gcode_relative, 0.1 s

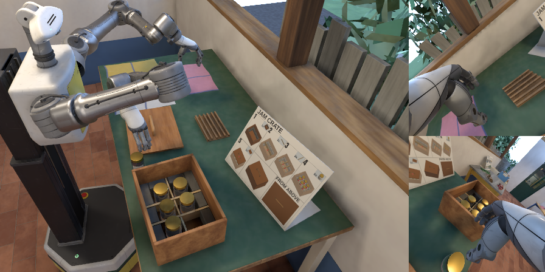R 340 -125 209, 1 -1 -100, 37 -93 1, 73, tips 11 6 134, 25 96 136, 6 96 135, -11 97 132. L 598 290 293, 0 0 -100, -100 -10 0, 69, tips 12 -8 134, 25 -94 136, 6 -94 135, -11 -94 131. Base. Camera 405 -1022 1046, 15 72 -68, 98 -19 2

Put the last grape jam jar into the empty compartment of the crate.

T1 G91 G1 X-8.6 Y10.1 Z-9.5 A0.1 B0.0 C-1.0 S73.8
T2 G91 G1 X0.0 Y0.0 Z0.0 A0.0 B0.0 C0.0 S69.3
